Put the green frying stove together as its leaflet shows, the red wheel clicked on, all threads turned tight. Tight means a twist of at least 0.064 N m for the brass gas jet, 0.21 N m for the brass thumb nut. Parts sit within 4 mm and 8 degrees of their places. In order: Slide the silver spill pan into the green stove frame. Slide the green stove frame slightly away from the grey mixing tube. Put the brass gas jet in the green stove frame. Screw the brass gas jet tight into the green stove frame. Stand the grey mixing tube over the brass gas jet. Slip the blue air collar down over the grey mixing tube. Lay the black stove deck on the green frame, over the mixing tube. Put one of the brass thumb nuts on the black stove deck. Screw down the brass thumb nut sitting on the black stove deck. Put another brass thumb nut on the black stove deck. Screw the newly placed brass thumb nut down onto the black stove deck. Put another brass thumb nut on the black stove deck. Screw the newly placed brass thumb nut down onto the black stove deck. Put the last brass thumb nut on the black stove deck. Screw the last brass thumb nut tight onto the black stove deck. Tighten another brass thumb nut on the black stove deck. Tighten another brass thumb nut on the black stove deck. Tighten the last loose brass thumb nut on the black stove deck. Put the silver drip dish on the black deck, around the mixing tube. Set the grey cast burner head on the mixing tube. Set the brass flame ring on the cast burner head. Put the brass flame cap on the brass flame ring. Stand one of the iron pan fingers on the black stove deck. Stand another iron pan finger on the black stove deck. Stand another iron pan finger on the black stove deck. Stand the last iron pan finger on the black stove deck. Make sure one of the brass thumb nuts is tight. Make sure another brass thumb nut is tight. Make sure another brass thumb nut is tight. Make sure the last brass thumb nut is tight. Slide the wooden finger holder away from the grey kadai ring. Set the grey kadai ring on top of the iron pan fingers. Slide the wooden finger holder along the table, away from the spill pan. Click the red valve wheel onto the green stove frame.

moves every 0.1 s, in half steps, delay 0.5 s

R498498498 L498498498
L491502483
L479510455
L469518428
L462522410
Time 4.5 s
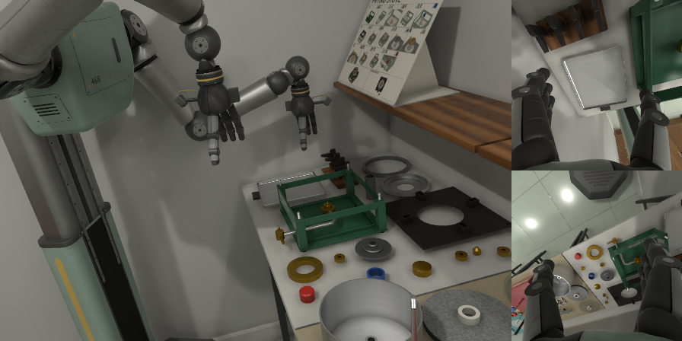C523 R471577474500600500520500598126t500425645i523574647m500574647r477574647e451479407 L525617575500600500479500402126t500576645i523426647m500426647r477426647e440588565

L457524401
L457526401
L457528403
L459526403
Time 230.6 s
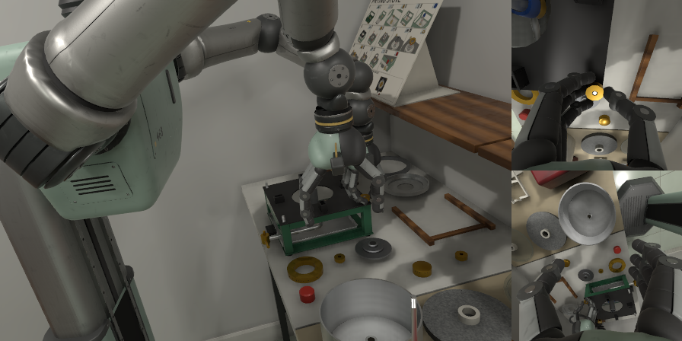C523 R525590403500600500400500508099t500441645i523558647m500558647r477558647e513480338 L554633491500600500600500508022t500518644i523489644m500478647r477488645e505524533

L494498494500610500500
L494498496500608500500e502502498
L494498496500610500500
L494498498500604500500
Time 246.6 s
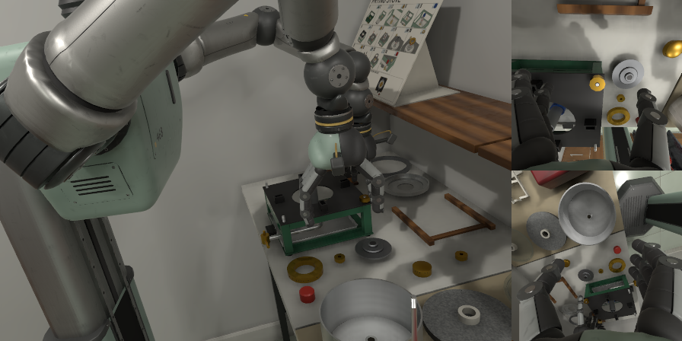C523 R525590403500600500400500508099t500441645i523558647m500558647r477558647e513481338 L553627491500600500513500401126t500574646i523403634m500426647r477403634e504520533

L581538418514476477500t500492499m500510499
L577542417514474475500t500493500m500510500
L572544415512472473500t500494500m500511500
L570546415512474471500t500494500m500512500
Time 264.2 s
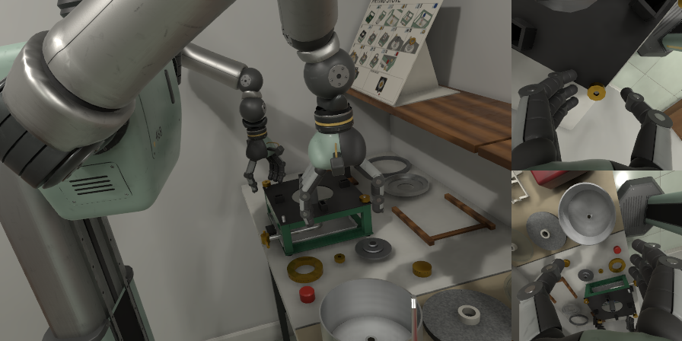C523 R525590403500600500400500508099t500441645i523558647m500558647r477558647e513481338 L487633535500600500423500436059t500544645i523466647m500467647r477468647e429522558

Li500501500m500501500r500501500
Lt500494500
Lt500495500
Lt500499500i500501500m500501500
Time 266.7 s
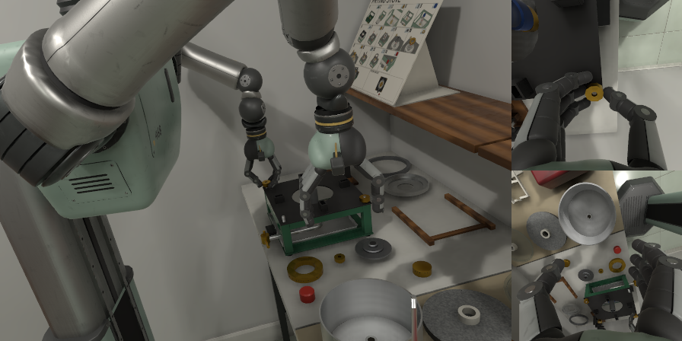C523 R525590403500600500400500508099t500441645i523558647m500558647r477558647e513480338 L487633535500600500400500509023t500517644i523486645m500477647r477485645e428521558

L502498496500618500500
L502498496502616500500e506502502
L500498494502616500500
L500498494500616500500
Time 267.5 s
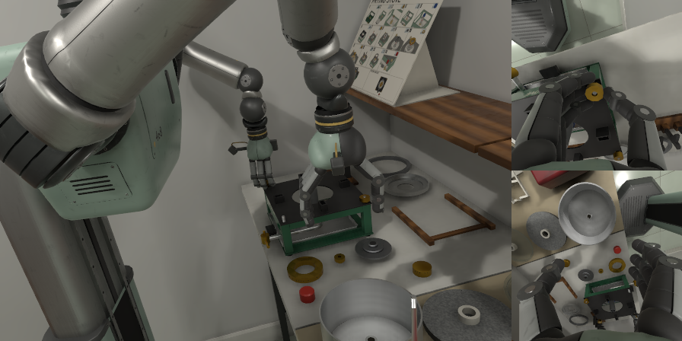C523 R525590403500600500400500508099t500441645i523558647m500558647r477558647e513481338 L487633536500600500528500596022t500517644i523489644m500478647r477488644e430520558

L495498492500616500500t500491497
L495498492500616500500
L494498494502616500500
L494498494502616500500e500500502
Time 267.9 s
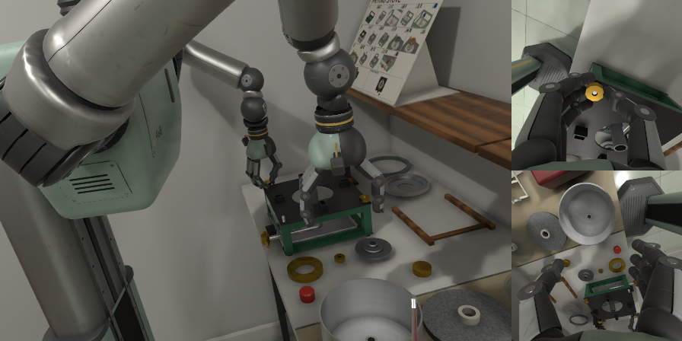C523 R525590403500600501400500508099t500441645i523558647m500558647r477558647e513481338 L488633536500600500596500530022t500517644i523489644m500478647r477489644e431519558

L494500494500616500500
L494500496500616500500
L492498497500608500500
L494498498500568500500
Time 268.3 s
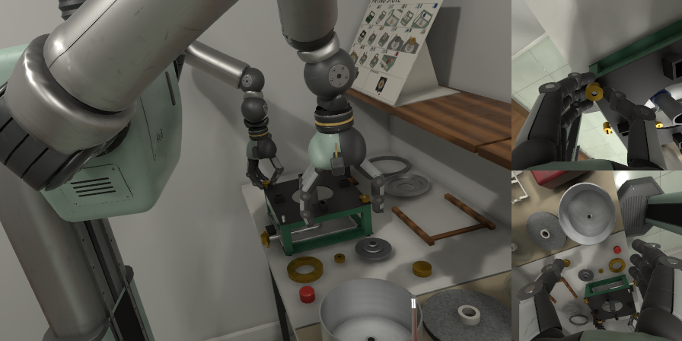C523 R525590403500600501400500508099t500441645i523558647m500558647r477558647e512481338 L488633535500600500589500455022t500517644i523489644m500477647r477489644e432519558

hold
hold
hold
L496498500500498500500t500496499m500506499
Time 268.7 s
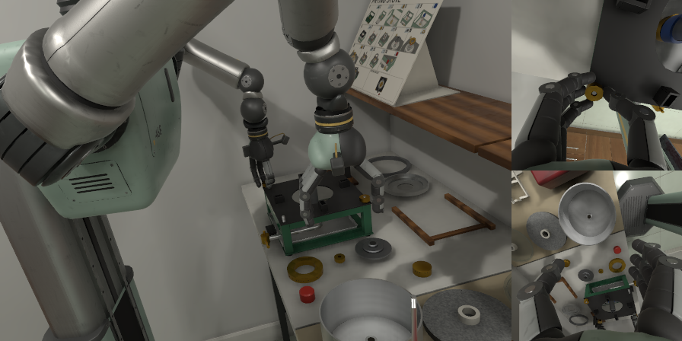C523 R525590403500600500400500508099t500441645i523558647m500558647r477558647e513480338 L488633535500600500513500401022t500517644i523489644m500477647r477489644e432518558

L496498502500496500500t500499500m500501500
L496498502500494500500t500501500i500499500m500499500r500499500
L496498504500486500500
L496500502500446500500t500500499i500498500m500498500r500498500e494506500
L496500500500406500500t500500499i500498500m500498500r500498500
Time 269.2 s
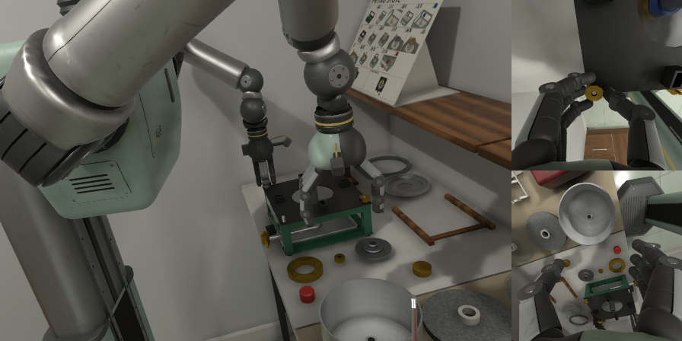C523 R525590403500600501400500508099t500441645i523558647m500558647r477558647e513480339 L488633535500600500503500400022t500517644i523489644m500477647r477489644e432517558

L498498500500388500500t500504499i500494500m500495500r500494500
L500496500500384500500t500507499i500490501r500490501
L500498500500386500500t500507500i500489502r500490502e500506500
L498498498500386500500m500500499r500492502
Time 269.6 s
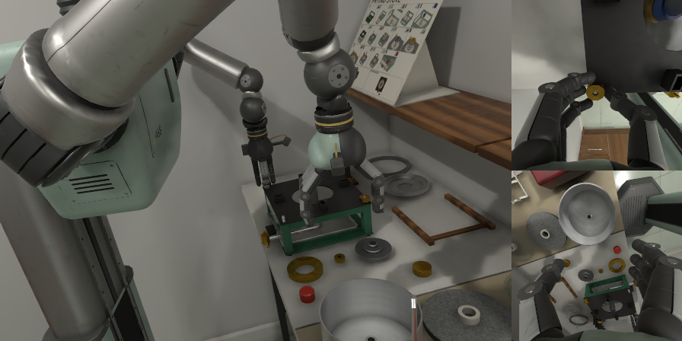C523 R525590403500600501400500508099t500441645i523558647m500558647r477558647e513480339 L487633535500600500522500402026t500520645i523488644m500476647r477488644e431518558

L498498498500386500500t500502500i500495501m500502499
L498498496500386500500t500500501m500503500e500508502
L498498496500386500500m500502500
L500498498500386500500
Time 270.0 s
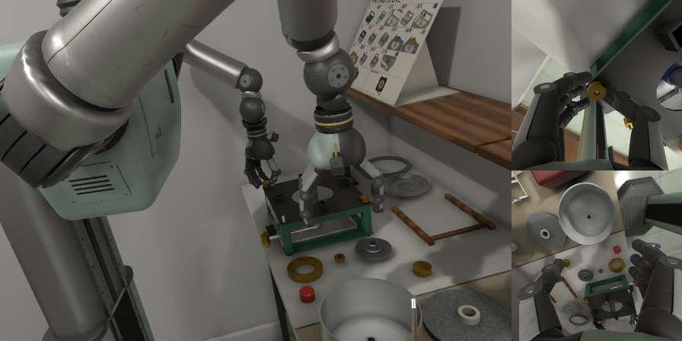C523 R525590403500600500400500508099t500441645i523558647m500558647r477558647e513481338 L487633535500600500588500453036t500525644i523480645m500472647r477480645e431518558

L498500498500386500500
L500498498500386500500e502510500
L500498498500386500500
L498496498500386500500
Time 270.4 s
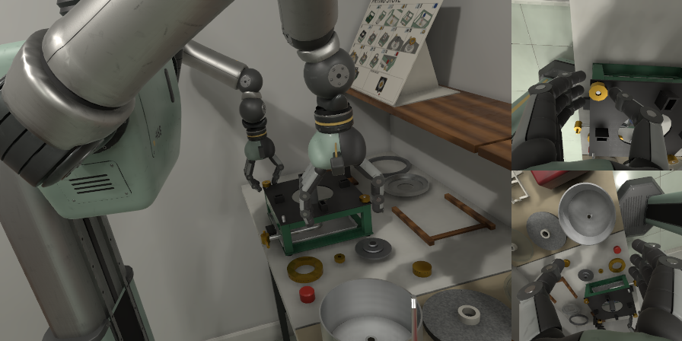C523 R525590403501600501400500508099t500441645i523558647m500558647r477558647e513480339 L487633535500600500593500537036t500527645i523475646m500474647r477476647e430519558

L498496498500386500500
L498498498500386500500
L500498498500386498500e496508500
L500498498500386498500
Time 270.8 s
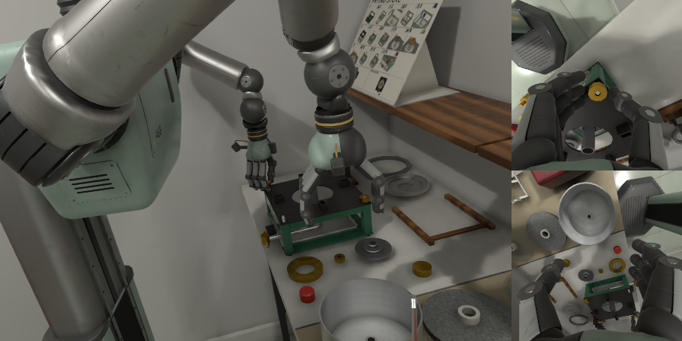C523 R525590403500600500400500508099t500441645i523558647m500558647r477558647e513481338 L488633535500600500532500595035t500527645i523475646m500474647r477475647e430520558

L498498498498386500500
L496498500498388500500
L498498500500386500500e498506500
L498498498500386500500
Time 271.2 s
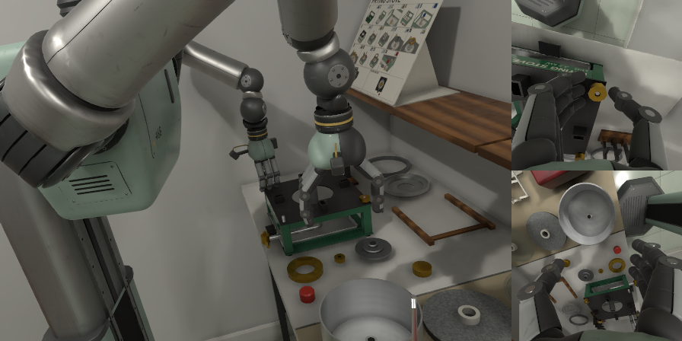C523 R525590403500600501400500508099t500441645i523558647m500558647r477558647e513481338 L488633535500600500449500586035t500527645i523475646m500474647r477475647e430521558

L498498498500386500500
L498498500500386500500
L498498498500386500500e496506500
L498498498500396500500
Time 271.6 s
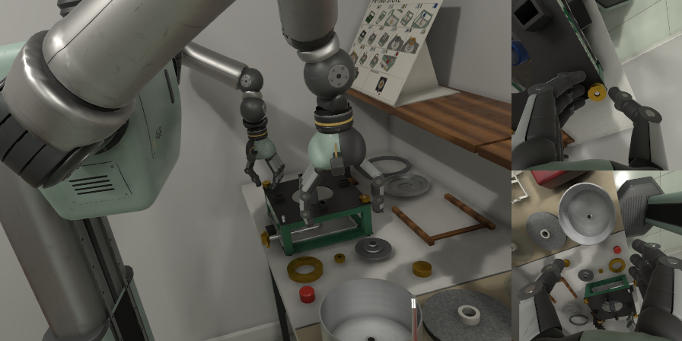C523 R525590403500600500400500508099t500441645i523558647m500558647r477558647e513481338 L488633535500600500401500517035t500527645i523475646m500474647r477475647e430521558

L498498498500436500500
L498498498500476500500
L498498498
hold
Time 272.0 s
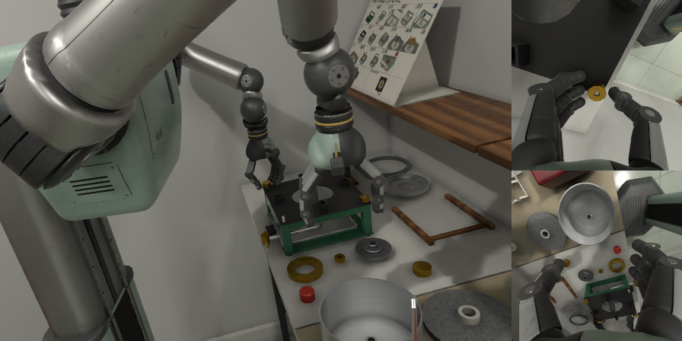C523 R525590403500600500400500508099t500441645i523558647m500558647r477558647e513481338 L487633535500600500424500435035t500527645i523475646m500474647r477475647e429522558

hold
hold
L498498498500504500500t500496500i500503500m500503500r500503500
L496498496t500494500i500504500m500507500r500505500
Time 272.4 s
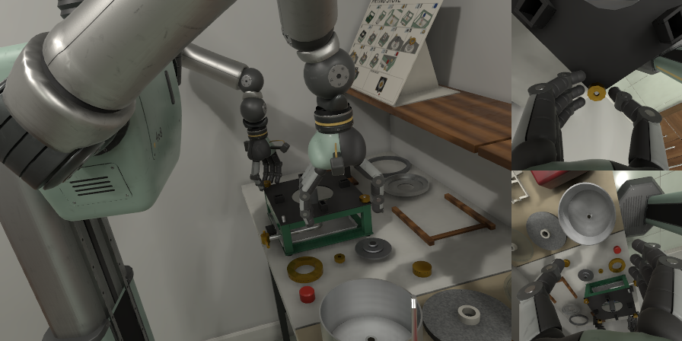C523 R525590403500600500400500508099t500441645i523558647m500558647r477558647e513481338 L487633535500600500446500416035t500527645i523475646m500474647r477475647e429522558

L496498494500504498500i500504500
L496498494500506498500t500494500i500504500r500505500
L496498496500510500500t500494500i500504500m500500499r500505500
L498498496500522500500i500504500m500500499
L498498498502558500500t500499499i500501500m500502499r500501500
L498498500502592500500t500496498i500501500m500506499r500501499e506502502
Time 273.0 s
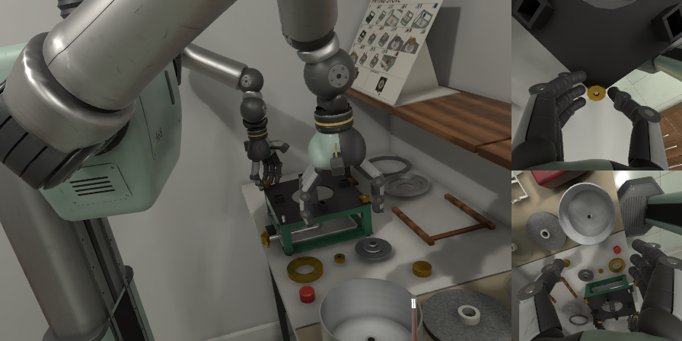C523 R525590403500600500400500508099t500441645i523558647m500558647r477558647e513481338 L487633535500600500444500417028t500524645i523478646m500477647r477478647e429522558

L498498500500610500500t500491496i500503499m500509498r500503498
L498498500500612500500t500487495i500505498m500509498r500505498
L498498500502612500500
L500498500502612500500m500509498e504502502
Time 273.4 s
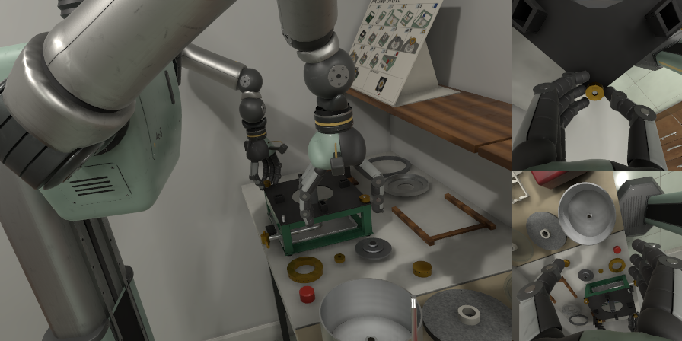C523 R525590403500600500400500508099t500441645i523558647m500558647r477558647e513481338 L487633535500600500432500426025t500519645i523482646m500476647r477483647e429522558

L500498500500612500500m500510498r500502500
L502498500500612500500
L502498500500614500500m500511497
L502498498500614500500e506502502
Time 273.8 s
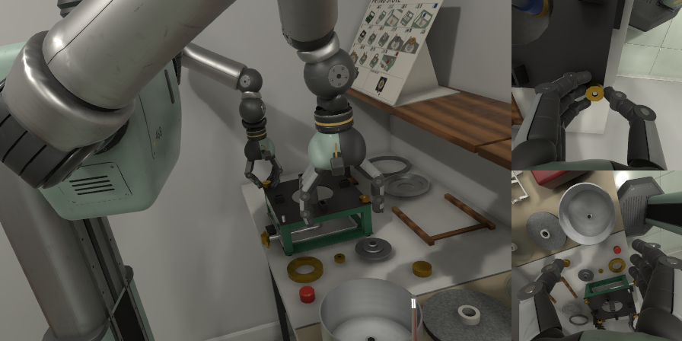C523 R525590403500600500400500508099t500441645i523558647m500558647r477558647e513481338 L487633535500600500400500500022t500517644i523485645m500478647r477486645e429521558

L502498498500614500500t500490496
L502498496500612500500
L502498494502612500500
L502498494502614498500e502502500
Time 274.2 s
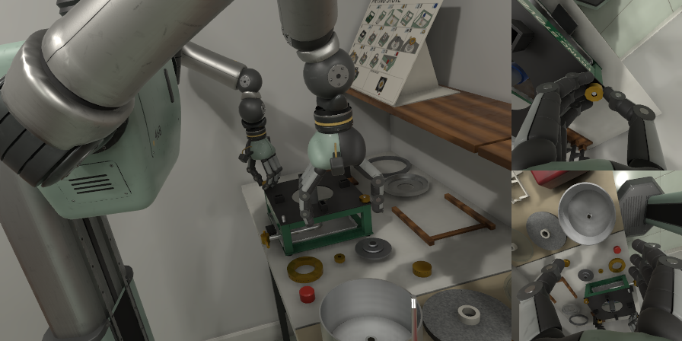C523 R525590403500600500400500508099t500441645i523558647m500558647r477558647e513480338 L487633536500600500434500575022t500517644i523487644m500477647r477489645e430520558

L502498494500614500500t500490497m500510498
L500498494500612500500
L499498492500614500500
L497498492500614500500t500491496m500510497e504502502
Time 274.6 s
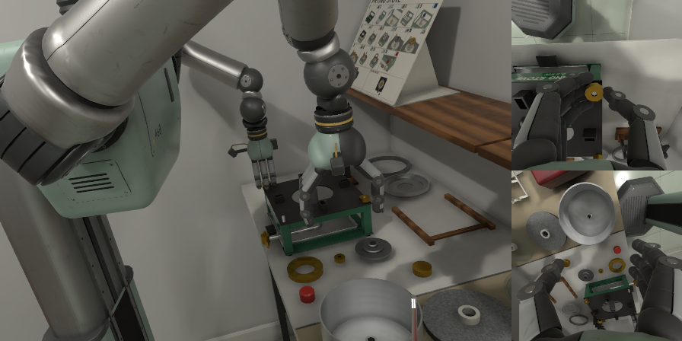C523 R525590403500600500400500508099t500441645i523558647m500558647r477558647e513480338 L487633536500600500514500599022t500517644i523487644m500478647r477489645e431519558

L497500492500612500500e504506500
L495500492500612500500t500492497i500499501m500509497r500499500
L495498492500614500500t500493498
L496498494500612500500t500492497
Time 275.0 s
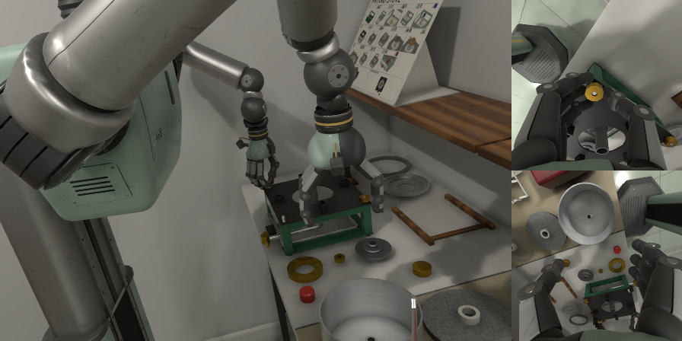C523 R525590403500600501400500508099t500441645i523558647m500558647r477558647e513481338 L488633536500600500584500554022t500517645i523487644m500477647r477489645e431519558

L494498494500614500500m500510497
L494498494500614498500e500502500
L494498496500614498500
L494498498502604500500
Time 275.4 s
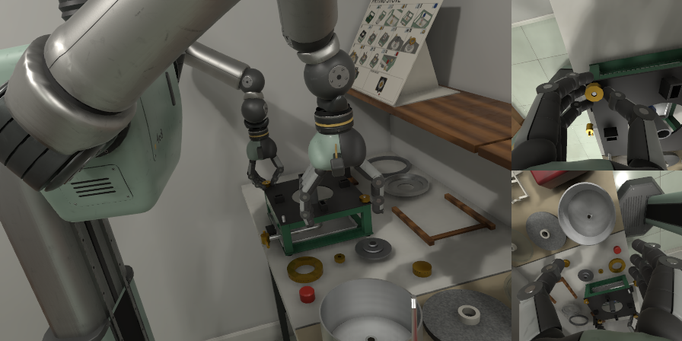C523 R525590403500600501400500508099t500441645i523558647m500558647r477558647e512481338 L488633535500600500596500472022t500517644i523486645m500477647r477489645e432519558

L494498498502566500500
L496498498500524500500
hold
hold
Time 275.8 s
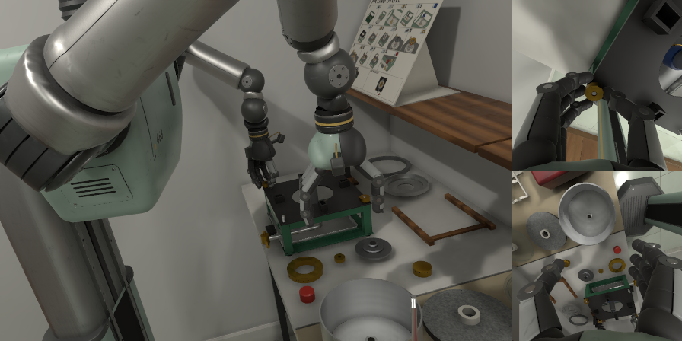C523 R525590403500600500400500508099t500441645i523558647m500558647r477558647e513481338 L488633535500600500542500409022t500517644i523486645m500477647r477488645e432518558

L496498500500498500500t500494498i500501500m500508498
L496498502500496500500t500498499m500503499
L496498502500494500500t500501500i500499500m500499500
L496498504500486500500r500499500
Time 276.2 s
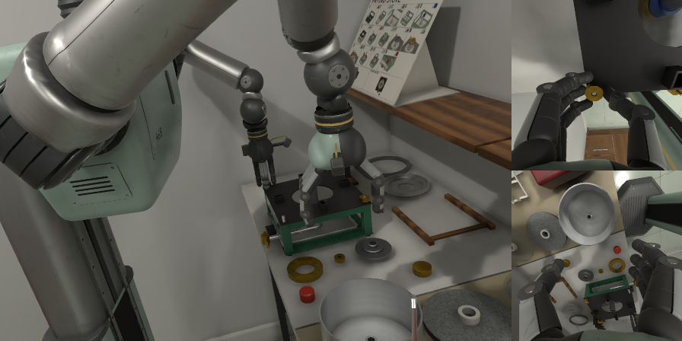C523 R525590403500600501400500508099t500441645i523558647m500558647r477558647e513481338 L488633535500600500502500400022t500517644i523486645m500477647r477488645e432518558

L496498502500448500500i500498500m500498500r500498500
L498498500500408500500t500500499i500498500e500510500
L498498500500388500500t500502499i500496500m500496500r500496500
L500498502500384500500t500506500i500492501m500494500r500491501
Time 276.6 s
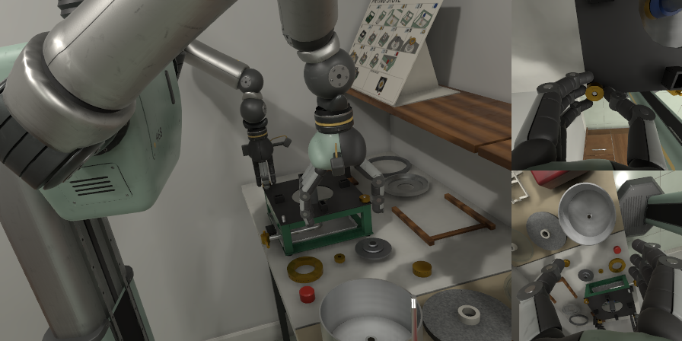C523 R525590403500600501400500508099t500441645i523558647m500558647r477558647e513481338 L488633535500600500505500400024t500519645i523486645m500477647r477488645e432518558

L498498500500386500500t500507500i500492501m500496500r500490502
L498498498500386500500t500507500m500499500
L498498496500386500500t500503500m500501500r500495501e502510500
L500498496500384500500i500498500m500503500
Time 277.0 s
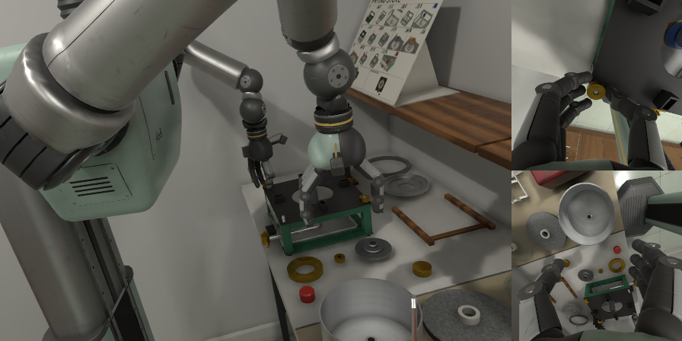C523 R525590403500600500400500508099t500441645i523558647m500558647r477558647e513481338 L487633535500600500559500420029t500521645i523484645m500475647r477486645e431518558

L500498498500384500500t500499500m500503500
L498498498500386500500r500499500
L498498496500388500500e500508502
L500498498500386500500
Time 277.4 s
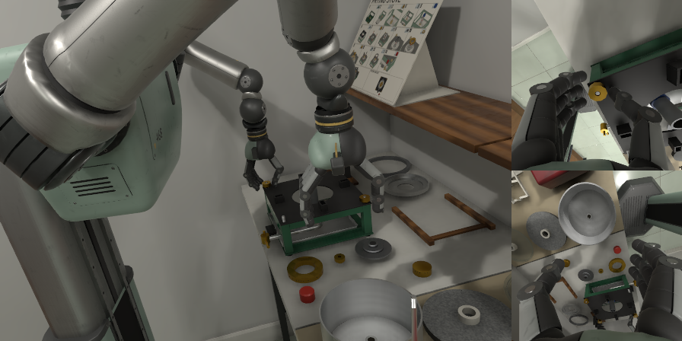C523 R525590403500600500400500508099t500441645i523558647m500558647r477558647e513481338 L487634535500600500600500493039t500528645i523476646m500472647r477477647e431519558

L502498498500386500500
L498500498500386500500
L498498498500384500500e500508500
L498496498500386500500
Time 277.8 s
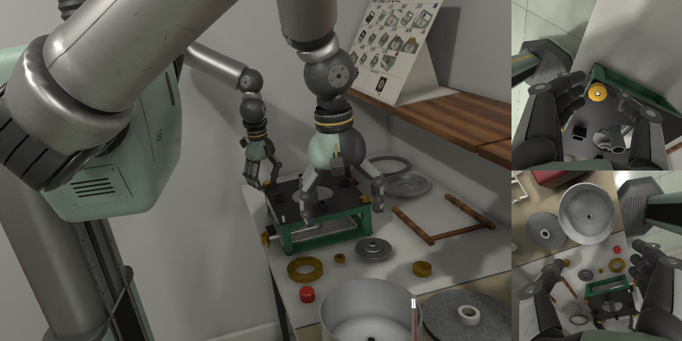C523 R525590403500600500400500508099t500441645i523558647m500558647r477558647e513481338 L487633535500600500570500572035t500527645i523475646m500474647r477475647e430520558

L500496498500386500500
L498498500500386500500
L498500500500386500500e498506500
L500498498500386498500
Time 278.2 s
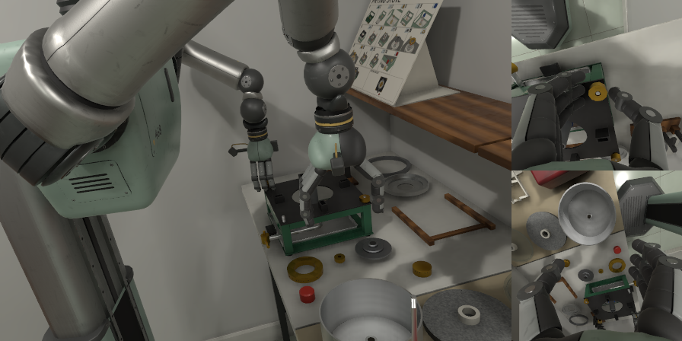C523 R525590403500600501400500508099t500441645i523558647m500558647r477558647e513480339 L487634535500600500490500600035t500527645i523475646m500475647r477475647e430520558

L500498498500386500500
L498498500500386500500
L498498500500386500500e494504500
L496498498500386500500
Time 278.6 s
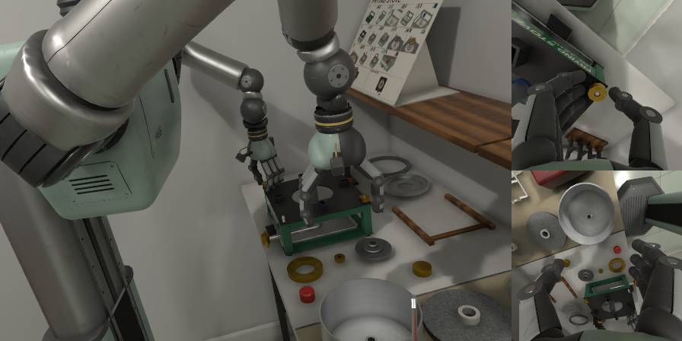C523 R525590403500600500400500508099t500441645i523558647m500558647r477558647e513481338 L487634535500600500418500557035t500527645i523475646m500475647r477475647e430521558

L498498498500386500500
L498498498500394500500
L498498498500434498500e496506500
L498498498500478498500
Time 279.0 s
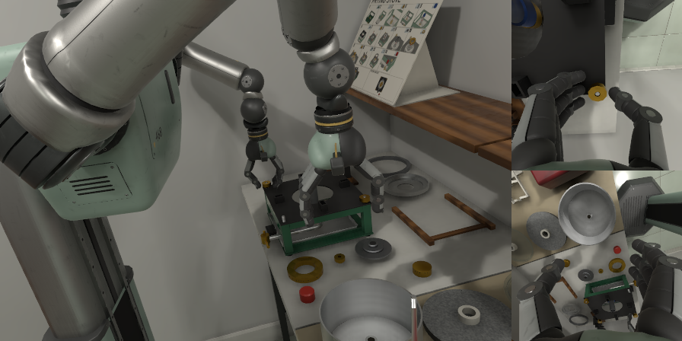C523 R525590403500600501400500508099t500441645i523558647m500558647r477558647e513481338 L488633535500600500401500484035t500527645i523475646m500475647r477475647e430521558

hold
hold
L496498496500504500500t500498500i500501500m500502500r500502500
Lt500495500i500505500m500506500r500505500
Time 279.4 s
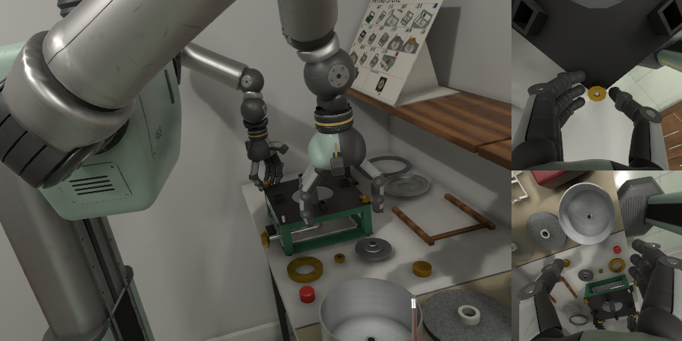C523 R525590403500600500400500508099t500441645i523558647m500558647r477558647e513481338 L488633536500600500442500419035t500527645i523475646m500475647r477475647e430522558

L496498496500504500500t500492500i500508500
L496498496500506500500t500495500i500504500m500506500r500505500
L498498496500510500500t500495500i500504500m500501499r500505500
L498498496500522500500t500498500i500501500m500502499r500502500
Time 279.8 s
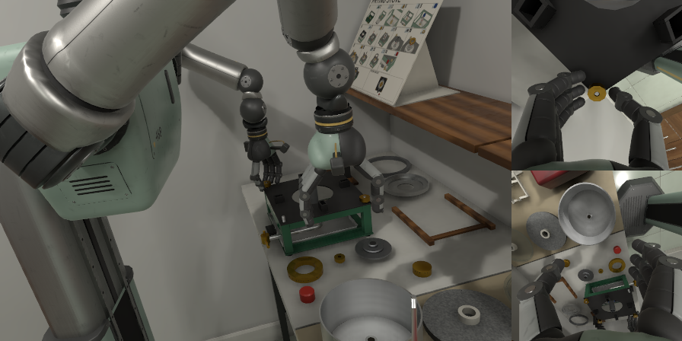C523 R525590403500600500400500508099t500441645i523558647m500558647r477558647e513481338 L487633535500600500445500417035t500527645i523475646m500475647r477475647e429522558

L496498496500558500500t500496499i500502500m500504499
L496498498502594500500t500492497i500504499m500508498r500503499
L496498500502608500500t500488495i500505498m500510497r500505498e504502502
L498498500500612500500t500490496
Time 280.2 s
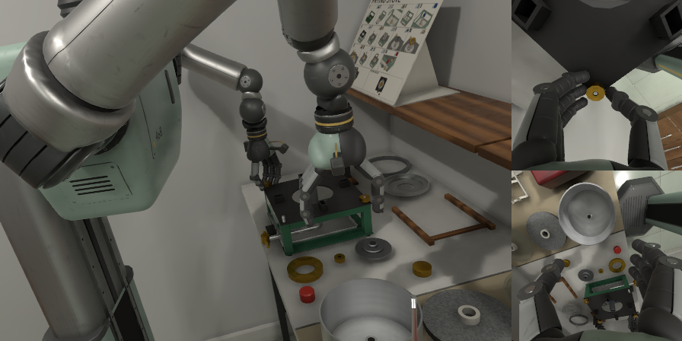C523 R525590403500600500400500508099t500441645i523558647m500558647r477558647e513481338 L487633535500600500441500420025t500521645i523481646m500478647r477481647e429522558

L498498500500614500500t500490497i500504499m500511497r500504499
L500498500500614500500
L500498500500614500500e504504502
L500498500502612500500m500512497r500501500
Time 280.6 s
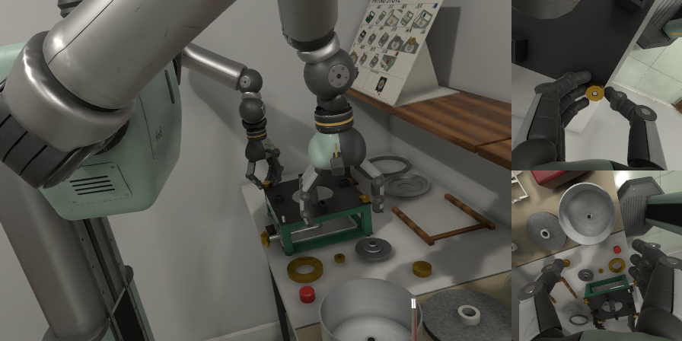C523 R525590403500600501400500508099t500441645i523558647m500558647r477558647e513481338 L487633535500600500405500467022t500518644i523484646m500478647r477484646e429522558

L500498498502612500500t500490496i500501500
L500498498500614500500
L502498498500612500500
L500498496500612500500e508504501
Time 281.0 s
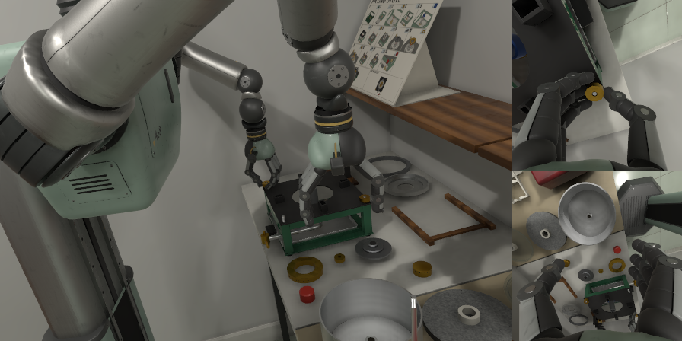C523 R525590403500600500400500508099t500441645i523558647m500558647r477558647e513480338 L487634536500600500414500550022t500517644i523488645m500478647r477487645e429521558

L500498496500614500500t500491497
L500498496500612500500m500511497
L500498494502614500500
L500498494502612500500t500491497e506504502
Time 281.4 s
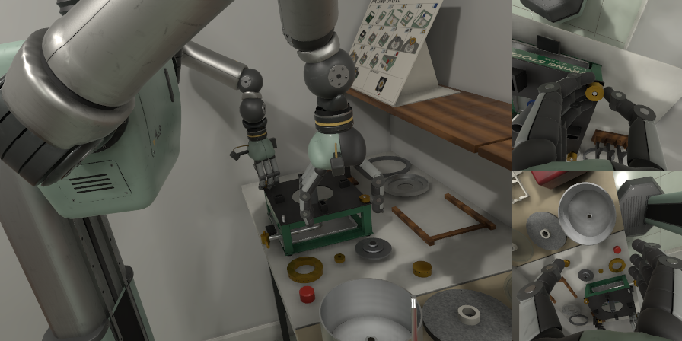C523 R525590403500600500400500508099t500441645i523558647m500558647r477558647e513480338 L487634536500600500481500598022t500518644i523489645m500478647r477488645e430520558

L498498494500612500500
L498498494500614500500t500491497i500499500
L498498494500614500500t500492497r500499500
L498498494500612500500m500510497
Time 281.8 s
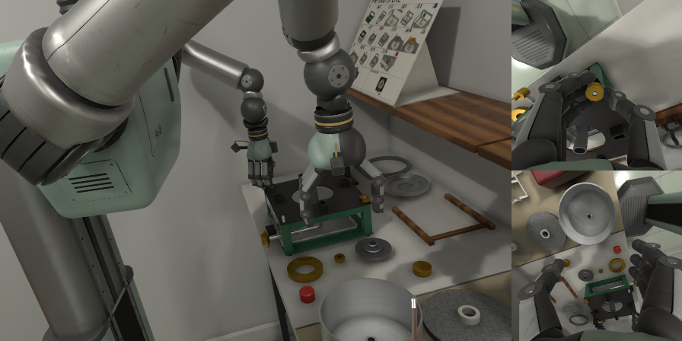C523 R525590403500600500400500508099t500441645i523558647m500558647r477558647e513480338 L488634536500600500562500578022t500518644i523489645m500478647r477488645e431519558

L496498494500612498500e500502500
L496498496500614498500
L496498496500612500500
L496498496502612500500
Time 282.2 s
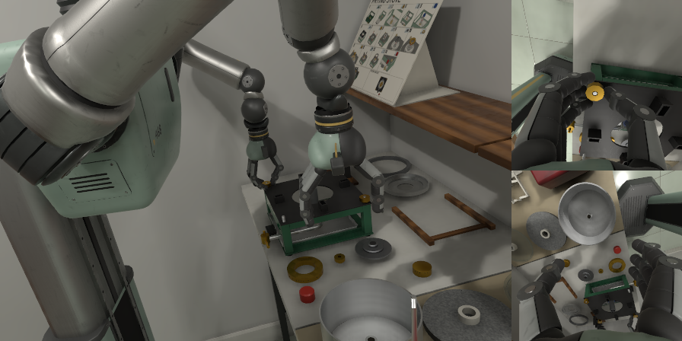C523 R525590403500600500400500508099t500441645i523558647m500558647r477558647e513480338 L488634536500600500599501515022t500518645i523489645m500478647r477488645e432519558

L496498496500614500500e500502500
L496498496500606500500
L496498498500566498500t500491497i500501500m500512497r500501500
L496498498500524498500
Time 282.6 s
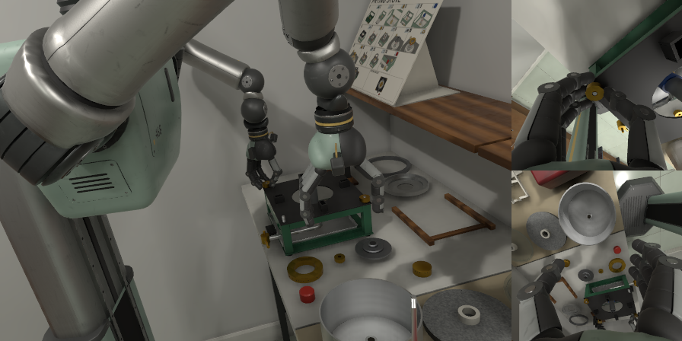C523 R525590403500600500400500508099t500441645i523558647m500558647r477558647e513480338 L488634535500600500576500435022t500518644i523488645m500478647r477487645e432519558

L498498498
hold
Lt500494498m500510498
L498498500500496500500t500498499m500503499
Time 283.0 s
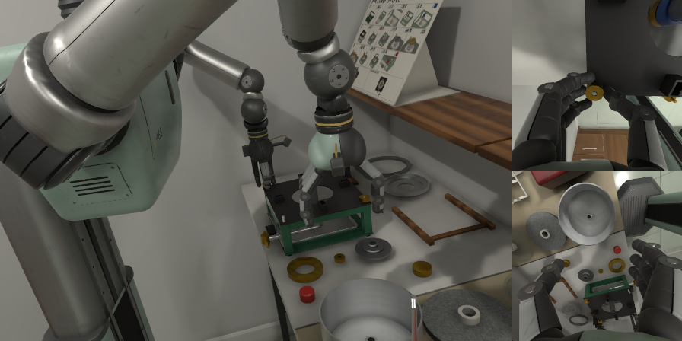C523 R525590403500600501400500508099t500441645i523558647m500558647r477558647e513481338 L488634535500600500508500400022t500517644i523488645m500478647r477487645e432519558

L498498502t500501500i500499500m500499500r500499500
L498498502500496500500
L498498502500486500500i500498500m500499500r500498500
L498498502500450500500t500500499i500498500m500498500r500498500
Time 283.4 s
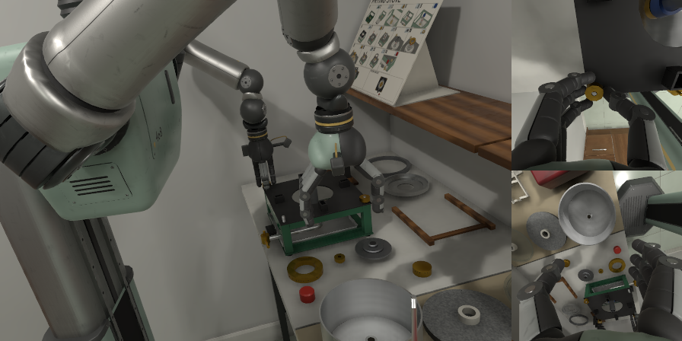C523 R525590403500600501400500508099t500441645i523558647m500558647r477558647e513481338 L488634535500600500503500400022t500517644i523489645m500478647r477488645e432518558

L498498502500414500500t500502500i500496500m500496500r500496500
L498498500500396500500t500506500i500491501m500494500r500491501
L498498500500390500500t500507499i500490501m500497499r500491501e498508500
L498500498500392500500t500507499i500491501m500500499r500492501
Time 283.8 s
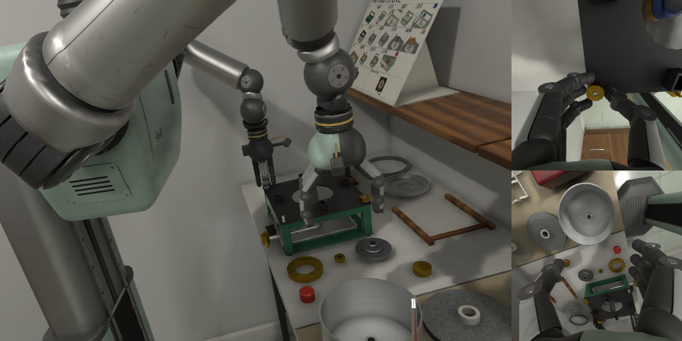C523 R525590403500600501400500508099t500441645i523558647m500558647r477558647e513481338 L487634535500600500510500400025t500520645i523488645m500477647r477487645e432518558

L498498496500392500500t500504500i500494501m500502499r500495501
L498498496500392500500t500501501i500497501m500502500
L498498496500392500500t500499501e500510500
L498498496500394500500
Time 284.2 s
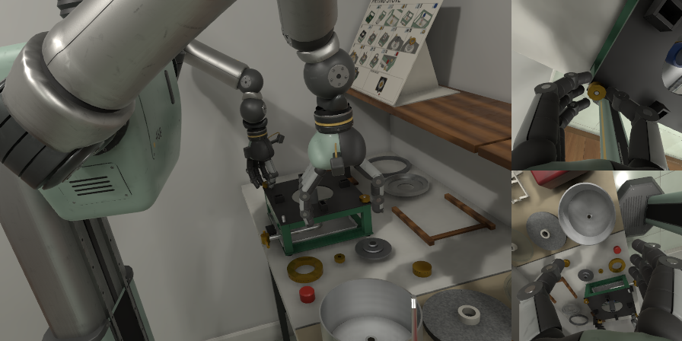C523 R525590403500600500400500508099t500441645i523558647m500558647r477558647e513481338 L487634536500600500573500432035t500524645i523481645m500472647r477480645e431518558

L498498498500392500500r500499500
L498498498500392500500
L500498498500394500500
L500498498500392500500
